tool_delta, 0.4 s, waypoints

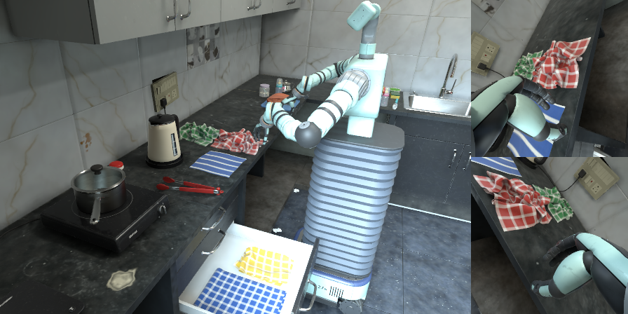R 302 649 1851, 0 100 -1, -100 0 9, 35, tips 13 15 104, 18 63 106, 3 63 105. L 134 648 1463, 0 100 0, 50 0 -86, 36, tips 12 -15 105, 18 -63 105, 3 -63 105. Base. Camera 1597, 1 45 89, 100 -2 0

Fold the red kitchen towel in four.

R501500499500500500499t500499500i500501500m500501500 L500501500500500500499t500500500i500500500m500500500 B593495501
